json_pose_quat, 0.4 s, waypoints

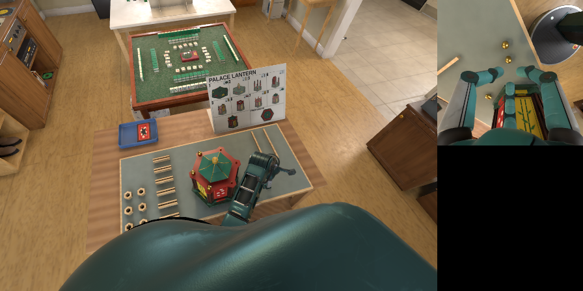R 251 -393 102, 0 1 -100, -12 99 1, 27, tips 0 -22 152, 19 11 153, -19 11 152. Base. Head -37 57. Camera 86 -43 893, 44 -33 -84, -60 -80 0
{"arm": {"position": [0.251, -0.393, 0.102], "rotation": [0.000, -0.062, 0.998, 0.007], "gripper": 0.027, "thumb": [0.000, -0.022, 0.152], "index": [0.019, 0.011, 0.153], "middle": [-0.019, 0.011, 0.152]}, "base": [0.000, 0.000, 0.000], "head": [-0.644, 0.996]}

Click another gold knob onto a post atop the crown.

{"arm": {"position": [0.252, -0.398, 0.049], "rotation": [0.000, -0.084, 0.996, 0.000], "thumb": [0.000, -0.021, 0.152], "index": [0.017, 0.010, 0.153], "middle": [-0.018, 0.010, 0.152]}}
